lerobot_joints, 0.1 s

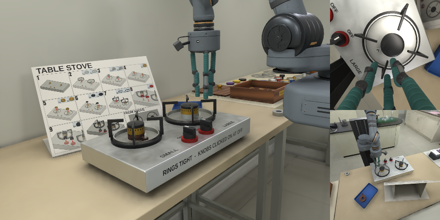R joints -51 60 14 123 -13 49 53, 444 75 153, 0 0 -100, 97 26 0, 34. Torso joints 801. Camera -94 811 356, 68 -69 -27, -72 -69 -5
{"j1.pos": -50.9, "j2.pos": 60.2, "j3.pos": 14.5, "j4.pos": 123.1, "j5.pos": -12.9, "j6.pos": 49.3, "j7.pos": 52.7, "grip.pos": 27, "t1.pos": 800.7}

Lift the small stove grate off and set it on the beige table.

{"j1.pos": -54.3, "j2.pos": 57.0, "j3.pos": 14.3, "j4.pos": 120.7, "j5.pos": -13.9, "j6.pos": 52.6, "j7.pos": 58.6, "grip.pos": 28, "t1.pos": 800.6}
